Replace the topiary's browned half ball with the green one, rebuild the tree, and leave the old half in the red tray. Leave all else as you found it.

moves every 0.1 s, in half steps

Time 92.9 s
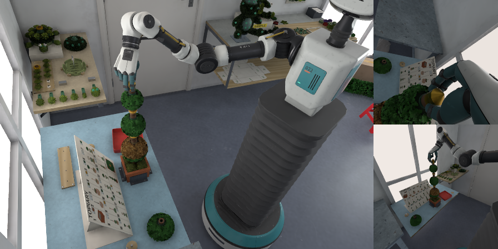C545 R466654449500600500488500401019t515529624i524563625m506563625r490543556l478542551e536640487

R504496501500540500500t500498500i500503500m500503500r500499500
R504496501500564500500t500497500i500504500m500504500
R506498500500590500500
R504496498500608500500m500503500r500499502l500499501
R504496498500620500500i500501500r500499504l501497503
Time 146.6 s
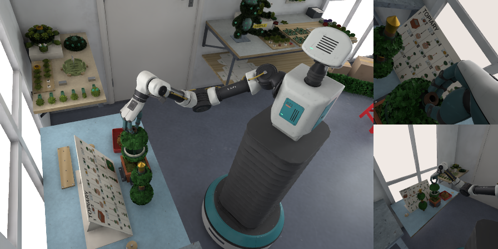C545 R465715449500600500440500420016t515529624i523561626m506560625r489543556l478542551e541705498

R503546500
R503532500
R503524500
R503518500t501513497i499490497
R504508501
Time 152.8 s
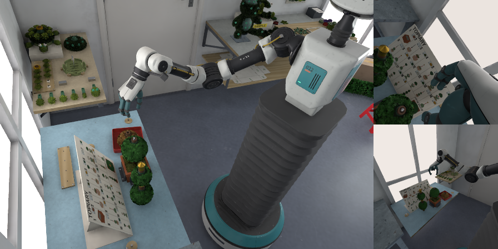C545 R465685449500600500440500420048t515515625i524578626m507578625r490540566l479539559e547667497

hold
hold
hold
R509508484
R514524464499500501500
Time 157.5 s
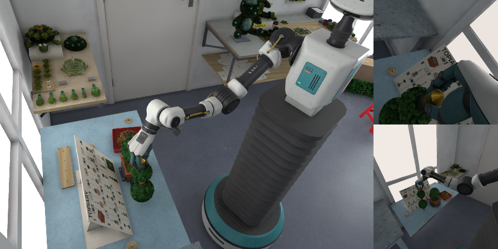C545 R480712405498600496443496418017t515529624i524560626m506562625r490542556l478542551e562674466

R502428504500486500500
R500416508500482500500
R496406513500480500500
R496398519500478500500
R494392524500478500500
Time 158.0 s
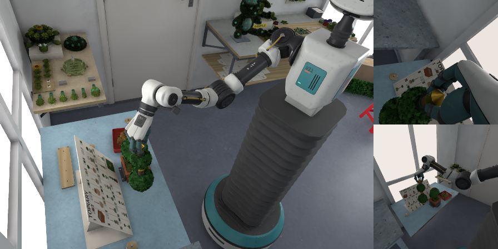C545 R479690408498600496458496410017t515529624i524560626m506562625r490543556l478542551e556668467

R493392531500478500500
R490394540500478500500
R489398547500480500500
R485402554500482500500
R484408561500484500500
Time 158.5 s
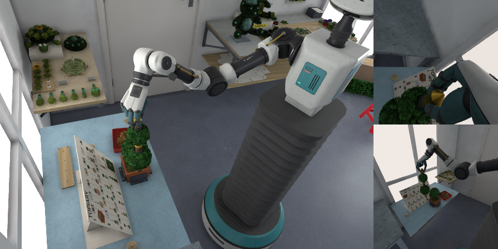C545 R475666419499600496474495404017t515529624i524560626m506562625r490543556l478542551e546655472

R480414569500484500500
R480422574500486500500
R479430576500488500500
R480438574500490500500
R483448569500492500500
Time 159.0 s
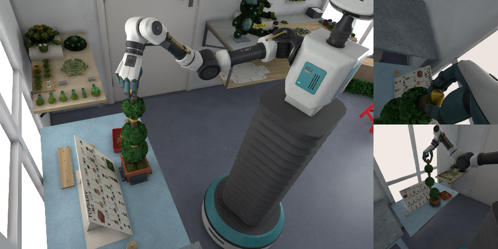C545 R469650437499600495484495401017t515529624i524560626m506562625r490543556l478542551e538642481

R487462561500492500500
R489476553
R492486541500496500500
R494494530
R498502520500498500500
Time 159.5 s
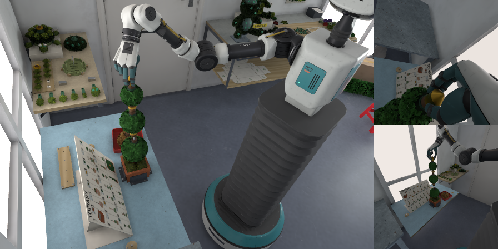C545 R466647448500600495488495401017t515529624i524560626m506562625r490543556l478542551e535636487

R502506513
R505506507
R504504504
R504502501
R504500501
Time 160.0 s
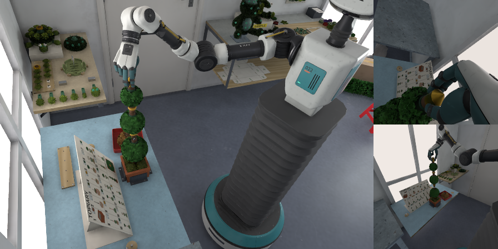C545 R465649449500600495489495401017t515529624i524560626m506562625r490543556l478542551e535637489

hold
hold
R506494500
hold
hold
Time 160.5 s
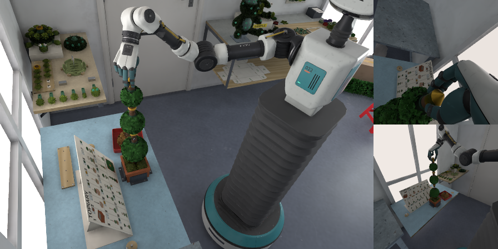C545 R465649449500600495489495401017t515529624i524560626m506562625r490543556l478542551e535638489

hold
Rt503523492i497485494
R508492500
hold
hold
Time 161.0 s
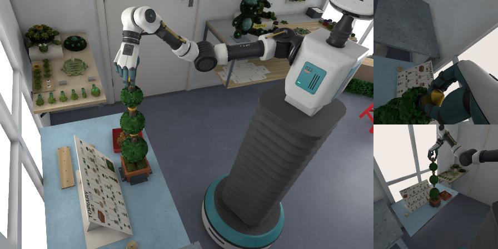C545 R466649449500600495489495401017t515529624i523560626m506562625r490543556l478542551e535638489

hold
hold
hold
hold
hold
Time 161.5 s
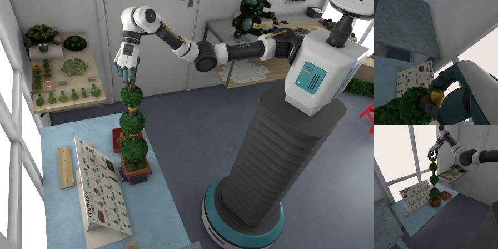C545 R466649449500600495489495401017t515529624i523560626m506562625r490543556l478542551e535638489

hold
R506496500
R504498498
hold
hold
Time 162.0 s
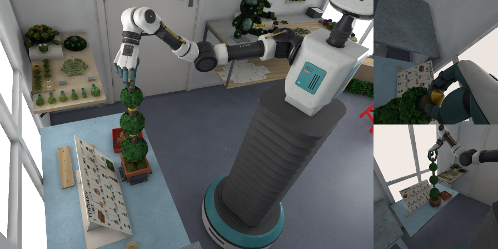C545 R466650449500600495489495401017t515529624i523560626m506562625r490543556l478542551e535638489

hold
R506496500
hold
hold
R506498500
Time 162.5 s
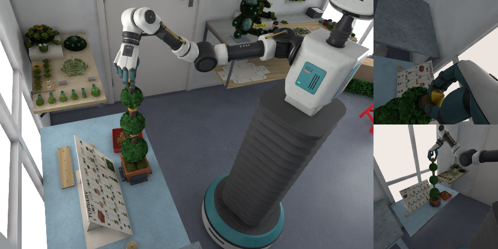C545 R466650449500600495489495401017t515529624i523560626m506562625r490543556l478542551e535638489

R506500500
R504502501
R504502501
hold
hold
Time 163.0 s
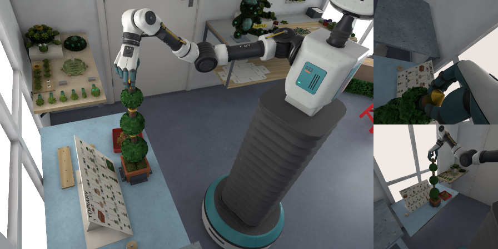C545 R466651449500600495489495401017t515529624i523560626m506562625r490543556l478542551e535639489

hold
hold
R503496500
R503494500
R504490498
R504486498
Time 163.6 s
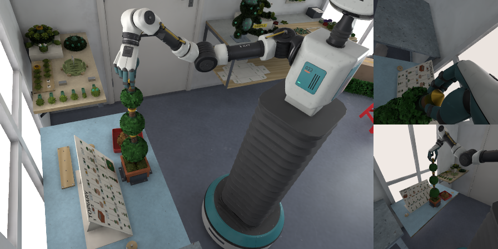C545 R465651449500600495489495401017t515529624i523560626m506562625r490543556l478542551e535638489

R506486500
hold
Rt502524492
hold
hold
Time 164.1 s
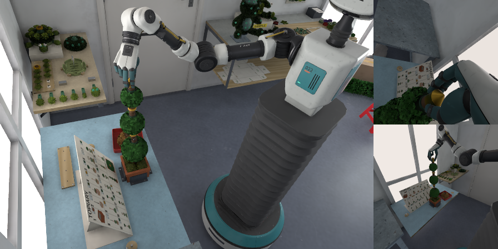C545 R466650449500600495489495401017t515529624i523559626m506562625r490543556l478542551e535638489

hold
hold
hold
hold
R507494501
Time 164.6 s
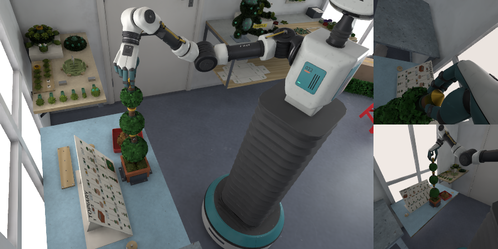C545 R465650449500600495489495401017t515529624i523559626m506562625r490543556l478542551e535638489

hold
R507496501
hold
hold
hold
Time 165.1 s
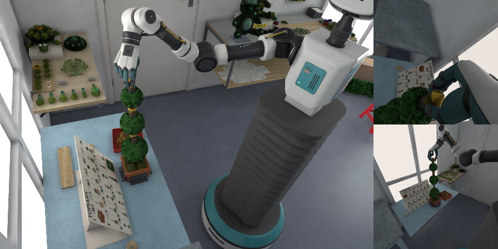C545 R466650449500600495489495401017t515529624i523559626m506562625r490543556l478542551e535639489

R507498501
R507500501
R504502501
R503502500
hold
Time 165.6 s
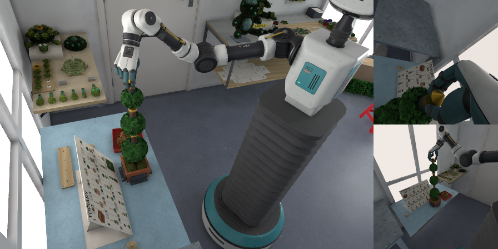C545 R466651449500600495489495401017t515529624i523559626m506562625r490543556l478542551e535640489

hold
hold
R506496500503500500500
R504500501506500500500
R503502500507500501500
R503502500507502501500
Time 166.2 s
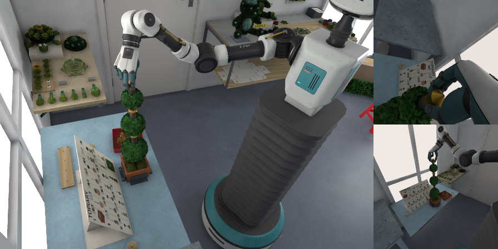C545 R466652449500600497489498401017t515529624i523559626m506562625r490543556l478542551e535639488

R504500501504512501500
R504498501503526500500
R503498503500548500500
R503498503500570500500
R503498503500594500500
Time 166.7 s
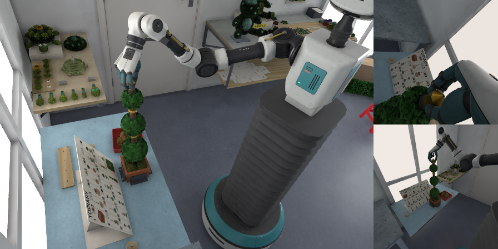C545 R466653449500600500459500409017t514529624i523559626m506562625r490543556l478542551e537647490

R503498500501610499500
R504498498500618500500
R504498498501620499500
R504498501503620500500
R504498501503622500500
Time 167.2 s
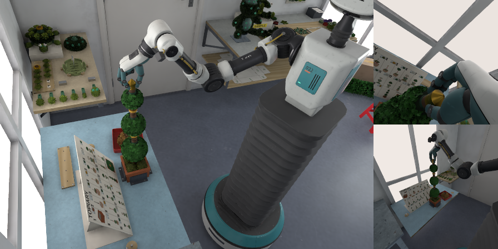C545 R465653449500600499401500483017t514529624i523559626m506562625r490543556l478542551e545657477

R504498501503622500500
R504496501501618499500
R504496501501608499500
R504496501501598499500
R507496501503578500500
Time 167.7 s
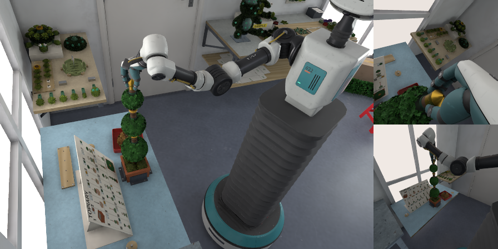C545 R465653449500600499429501571017t514529624i523559626m506562625r490543556l478542551e547644460

R507496501503546500500
hold
hold
hold
R506494500500500500500
hold
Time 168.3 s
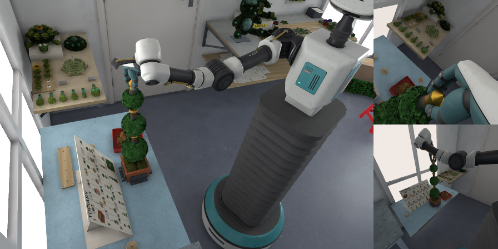C545 R466653449500600501445499584017t514529624i523559626m506562625r490543556l478542551e547637458

hold
Rt504525492m500490496
R504496501500496500500t503518495i498490496m500493497
R506498500497490500500t501505499i500497499m500498499
R506498500497476500500t500499500i500501500m500501500
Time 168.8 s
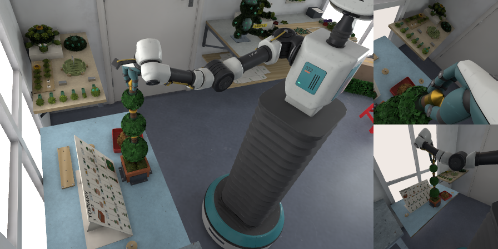C545 R466653449499600501443499582019t515528625i524561626m506563625r490543556l478542551e547638458

R504498501499452499500t499497500i500503500m500503500
R504498501499426499500t499495500i499506500m500505500r500500501
R503498500499402499500t499495499i499508499m500507500r500497503l500500503
R503498500500388500500t500499500i500507499m500504500r500498506l501498505
R503496500500380500500i500503500r500499504l501498506
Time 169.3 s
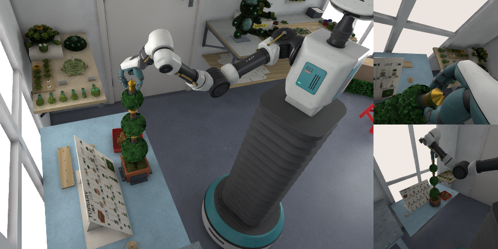C545 R466653449501600500402501522031t514523624i523570625m506569625r490540560l478541555e547653467

R504496501499378501500i501500500r500500506l500499503
R504494501499376501500t501501500l500500502
R503494500499378501500i500499500l500500502
R504494498499378499500r500500502
R504494498499382499500
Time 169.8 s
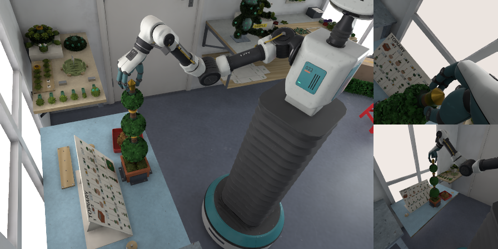C545 R466653449500600501432501427030t515524624i524569625m506569625r490540566l478540559e541654487

R503494500497392500500l500499501
R503494500497404500500
R504494501497422500500l501499501
R506494500499456499500
R506496500500484500500
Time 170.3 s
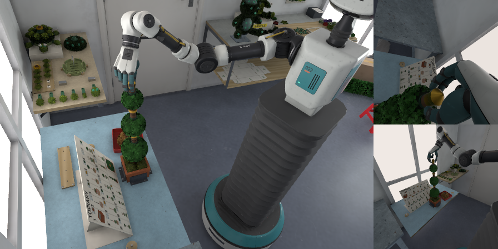C545 R466653449501600500488500401030t515524624i523569625m506569625r490540566l479539560e535639487

hold
hold
hold
hold
R503496500
hold
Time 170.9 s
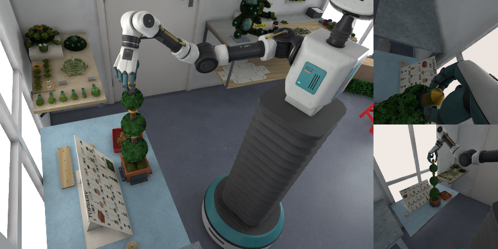C545 R465653449500600500489500401030t515524624i523569625m506569625r490540566l479539560e535639487

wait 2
Rt500505500i500495500m500496500
R503498500500502500500
R503498500500510500500t500505500i500495500m500496500
R506498500500520500500t500501500i500496500m500496500
R506496500500542500500t501512496i499494498m500496498r500500499l500500499
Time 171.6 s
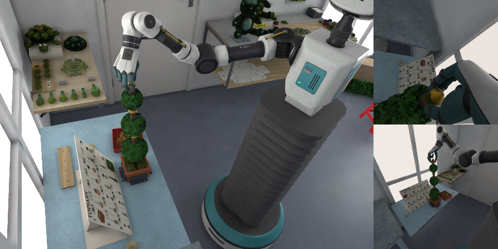C545 R465653449500600500484500401022t515528625i524565626m506565625r490540566l479539560e536640488

R504496501500568500500t503525491i498489496m500491496r500500497l500500497
R504498501500594500500t504532486i498486494m500488494l501500497
R504496498500610503500t505530487i498485494m500487494r500500497
R504496498501620501500t505530487i498484494r500500497l501501497
R503496497500622500500m499486494
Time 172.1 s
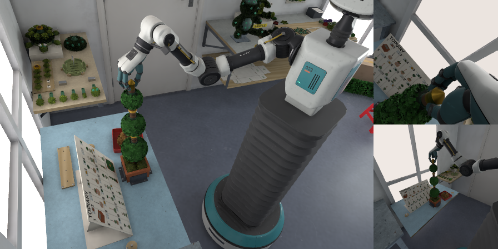C545 R465653449500600500418500443017t514532623i525563625m507564624r491540562l480539556e542655486

R503496497500622500500t505528488i497485495m499487494r500500497l500500498
R503496500500624500500t506526490i497487496m499488495r500500497l500500498
R503496500501624499500t506524491i497488496m499489496l500500498
R503496500503620500500t506522492i497489496m499490496r499501498l500501498
R503496500503608500500t505520493m500492497r499501498
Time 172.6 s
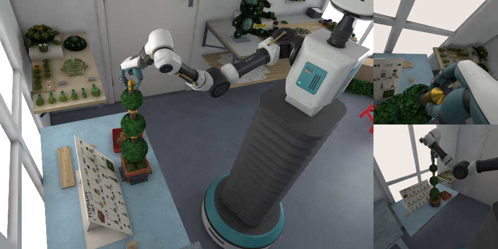C545 R465653449500600499409501542017t515531624i524563625m506563624r490540558l479540553e547652465

R503496500503596500500t504519494i498490497l500501499
R504494501501580499500m500493497r500501499l500501499
R504494501501548499500
hold
Rt504520493r500502499
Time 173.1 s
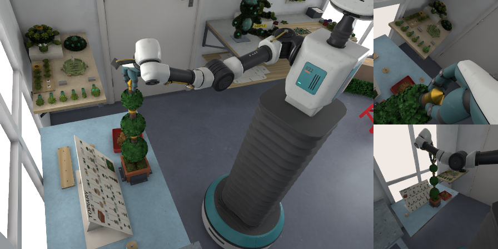C545 R465653449501600500444500583017t515531624i524563625m506563624r490541557l478541551e547638458

Rt504521493m500492497
Rt504519493m500493497
R503496500501496501500t502509498i499495499m500497499r500499500
R503496500501488501500t500499500i500501500m500501500
R504496501500464500500t500497500i500503500m500503500
R504496501499438499500t500497500i500504500m500504500
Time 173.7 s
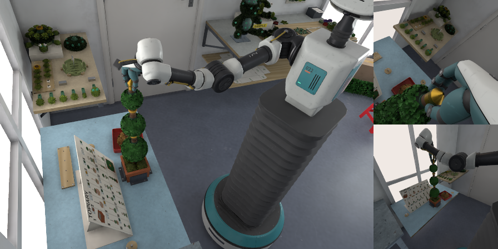C545 R465653449500600500436500577022t515528624i524565625m506565624r490542556l478541551e547641459

R504496501499412499500
R504496501499394501500m500501500
R504496501499382501500m500499500
R504496501500380500500
R503496500500378500500
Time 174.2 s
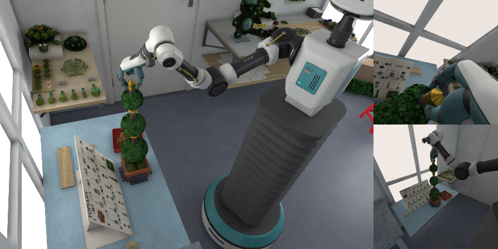C545 R465653449501600500400501499026t515527624i524568625m506567624r490542556l478541551e546656473

R504496498499378501500t500499500m500501500r500500503l500498502
R504494498499378501500r500499504l500498505
R504496498499378499500
R503494500499388499500t500499500m500501501r500499505
R503494500499402499500i500501500r500499504l501500502
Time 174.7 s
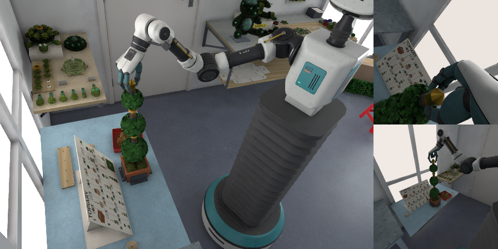C545 R465653449500600501449501414027t515526624i524568625m506568625r490541561l478539556e538649489

R503494500497414500500r500500504
R506496500497442500500r500500502l500500502
R506496500r500500502l500500502
R506496500500494500500
hold
